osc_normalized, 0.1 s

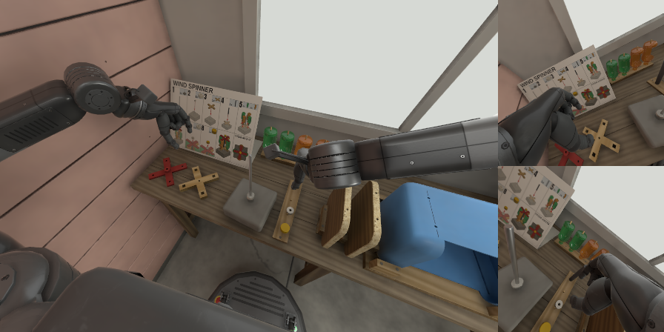R 405 -21 952, 0 10 -99, 100 0 0, 23, tips 15 20 124, 15 73 125, 7 43 73, -10 41 65, -22 40 58. L 419 323 1017, -2 -23 -97, -100 7 0, 37, tips 15 -12 125, 15 -82 125, 6 -44 74, -10 -40 66, -21 -39 60. Base. Head 16 48. Camera 91 23 1366, 60 18 -78, 27 -96 -1

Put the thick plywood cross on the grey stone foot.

[0.011, -0.043, 0.049, -0.035, 0.003, 0.021, 0.53, 0.000, 0.000, 0.000, 0.000, 0.000, 0.000, 0.000, 0.000, 0.000, 0.000, 0.000, 0.000, 0.000, 0.000, 0.000, 0.007, 0.013, -0.143, -0.032, -0.008, -0.001, 0.24, 0.000, 0.000, 0.000, 0.000, 0.000, 0.000, 0.000, 0.000, 0.000, 0.000, 0.000, 0.000, 0.000, 0.000, 0.000, 0.000, 0.000, 0.000, 0.000, 0.000]
